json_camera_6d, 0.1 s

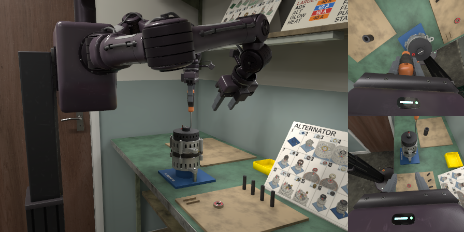R 157 -33 936, -29 59 76, 91 -7 40, 50. L 78 -77 1316, 0 98 17, -23 17 -96, 32. Base. Camera 494, 0 -99 -17
{"right": {"position": [0.157, -0.033, 0.936], "rotation": [-0.290, -0.807, 0.515, 0.913, -0.073, 0.400], "gripper": 0.050}, "left": {"position": [0.078, -0.077, 1.316], "rotation": [0.973, 0.041, -0.229, -0.233, 0.169, -0.958], "gripper": 0.032}, "base": [0.000, 0.000, 0.000]}

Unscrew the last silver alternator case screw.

{"right": {"position": [0.158, -0.032, 0.935], "rotation": [-0.290, -0.806, 0.516, 0.913, -0.073, 0.400], "gripper": 0.050}, "left": {"position": [0.077, -0.073, 1.316], "rotation": [0.963, -0.050, 0.263, 0.268, 0.164, -0.949], "gripper": 0.023}, "base": [0.000, 0.000, 0.000]}
